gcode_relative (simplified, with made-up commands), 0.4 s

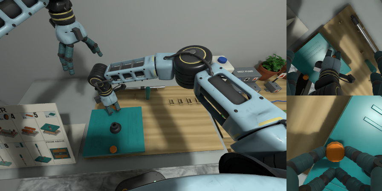R 475 48 101, 0 0 -100, -94 -33 0, 21, tips 18 -17 130, 19 20 131, -19 6 130, -19 -4 130. L 558 100 340, 0 0 -100, 64 -77 0, 112, tips 19 66 131, 19 -66 131, -19 -66 131, -19 66 131. Base. Camera 127 -19 617, 59 -16 -79, -26 -97 0

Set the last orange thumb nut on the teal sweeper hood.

T1 G91 G1 X0.9 Y-1.5 Z-1.0 A0.0 B0.0 C0.0 S6.0
T1 M100 (index) 0.0 0.0 -1.0
